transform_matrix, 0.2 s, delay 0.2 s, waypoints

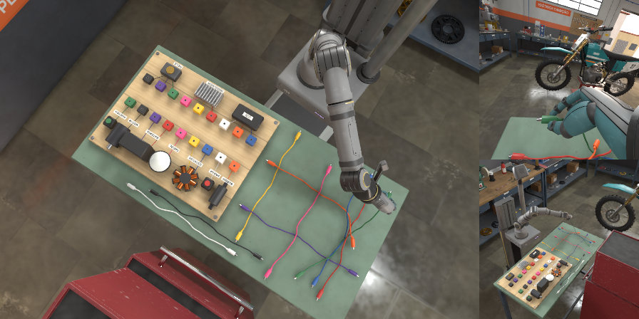R 346 444 147, -50 18 -85, 33 94 0, 1, tips 12 29 104, 20 47 106, 5 38 52. Base. Camera 731 163 1159, -19 -15 -97, -63 78 0
matrix: -0.800 0.331 -0.501 0.346 0.280 0.943 0.178 0.444 0.531 0.002 -0.847 0.147; gripper: 0.001; thumb: 0.012 0.029 0.104; index: 0.020 0.047 0.106; middle: 0.005 0.038 0.052
base: 0.000 0.000 0.000

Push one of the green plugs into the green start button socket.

matrix: -0.834 0.389 -0.391 0.375 0.352 0.921 0.166 0.421 0.425 0.002 -0.905 0.217; gripper: 0.000; thumb: 0.016 0.047 0.097; index: 0.017 0.029 0.098; middle: 0.005 0.037 0.053
